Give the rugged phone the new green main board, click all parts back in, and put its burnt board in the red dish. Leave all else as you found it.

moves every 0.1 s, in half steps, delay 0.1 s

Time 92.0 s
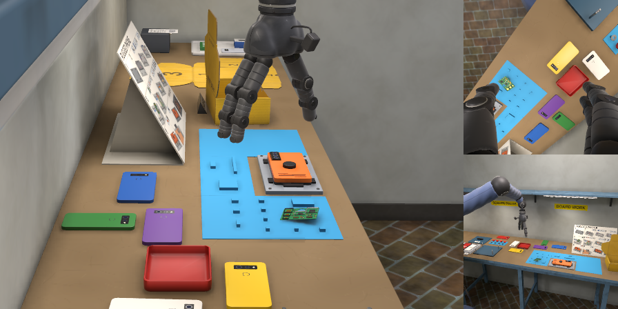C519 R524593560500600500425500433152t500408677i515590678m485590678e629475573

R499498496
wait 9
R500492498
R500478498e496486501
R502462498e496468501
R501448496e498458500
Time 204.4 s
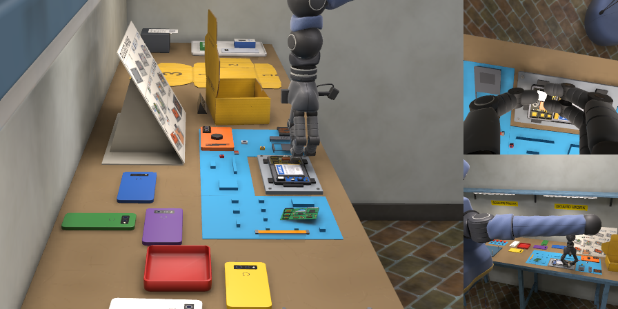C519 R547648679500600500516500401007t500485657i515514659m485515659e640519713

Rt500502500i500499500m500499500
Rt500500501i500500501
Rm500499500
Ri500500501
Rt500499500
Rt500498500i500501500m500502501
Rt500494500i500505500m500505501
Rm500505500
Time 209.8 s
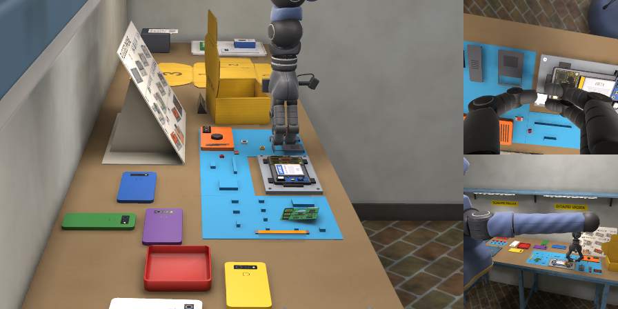C519 R533645692501600499515499401011t500483658i515514659m485518660e632518709

R434514560502494502500e439512468
R448526548e445522471
R470534528502496502500
R489540510
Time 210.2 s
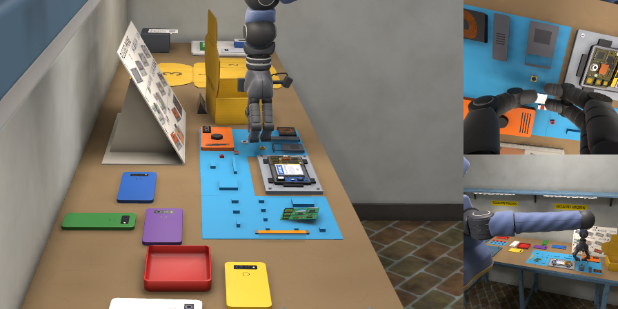C519 R521651703501600499519499402011t500483658i515514659m485518660e621520703

R498526500
R502514498
R504506497
R502502498
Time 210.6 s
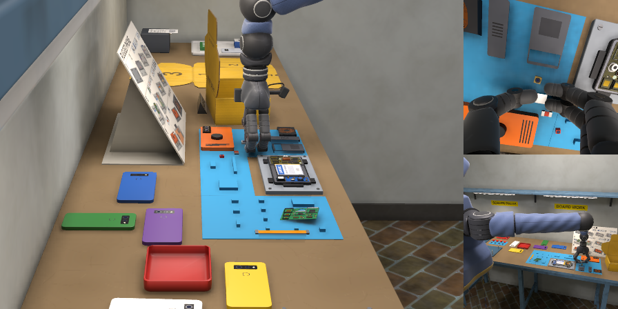C519 R521655703500600500519500402011t500483658i515514659m485518660e620523703

hold
R502498498
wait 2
R502496498t500501500m500497499
R502494498t500500499m500500501
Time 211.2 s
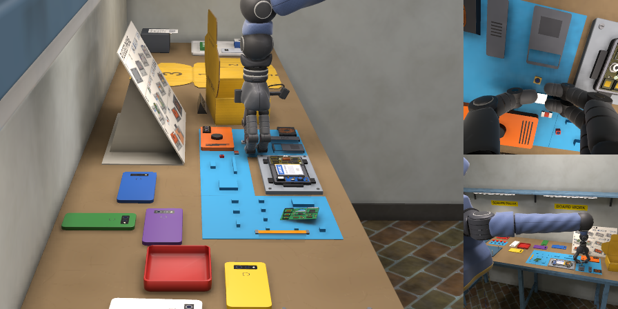C519 R521655703500600500519500402011t500483659i515514659m485518660e620523703

R502488498t500498500i500502500m500502500
R502482498500506500500m500503500
R505470493500540500500t500497500i500503500m500502499
R510460486500576500500t500498500i500503501m500499500
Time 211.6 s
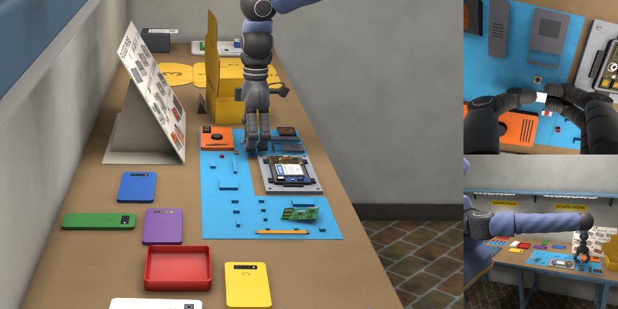C519 R521653703500600500514500401014t500481658i515516659m485520660e621522704

R522458473500590500500m500499500e520502513
R531462459500590500500
R537472448500586500500
R544486441500584498500
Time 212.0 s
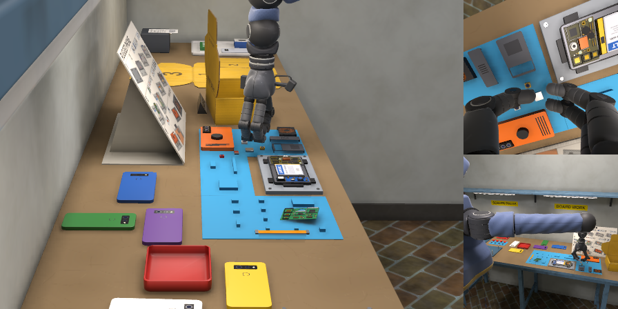C519 R525645697499600501453500412016t500480658i515518660m485519660e629523708

R546496441498582498500
R544500441498584498500e524518511
R541498446498584498500e521512509
R536498453500586498500e515516506
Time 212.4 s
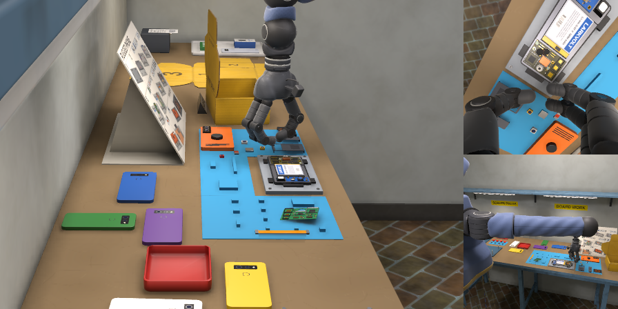C519 R534645685500600500410500456016t500480658i515518660m485519660e635526711

R529502462500586498500e508518503
R518508473500562500500
R510510486498528500500
R505510493
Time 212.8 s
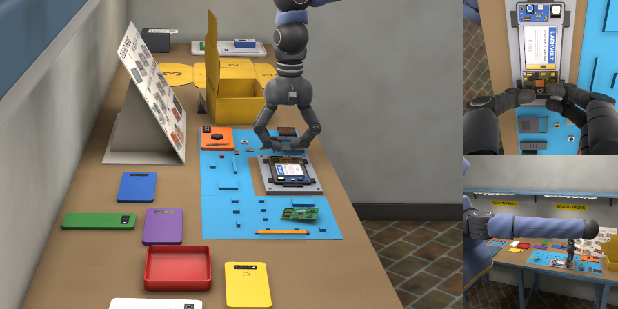C519 R539646678500600501400500505016t500480658i515518660m485519660e637528711

R502504498
R502500498
R502498498
hold
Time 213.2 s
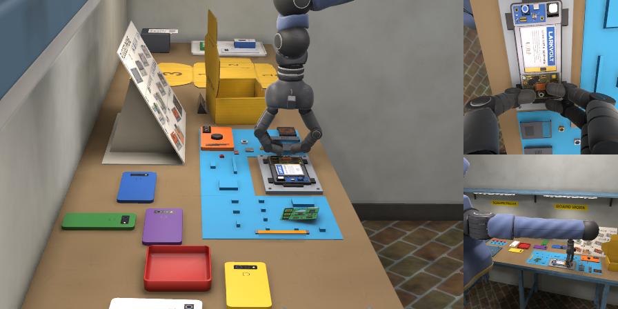C519 R540648678500600500400500506016t500480658i515518660m485519660e637529711

hold
hold
R501504496
R501512496
R501512496
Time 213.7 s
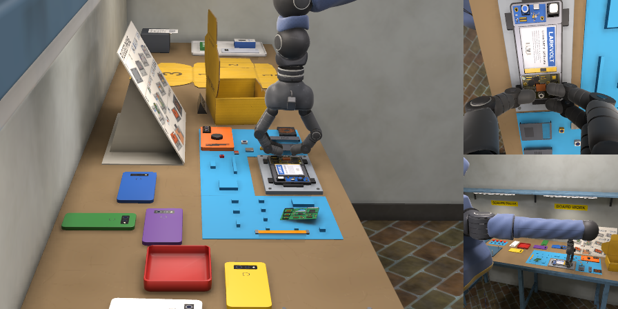C519 R540650677500600500400500506016t500480658i515518660m485519660e636530711

R502506498
hold
hold
R502498498
R502498498
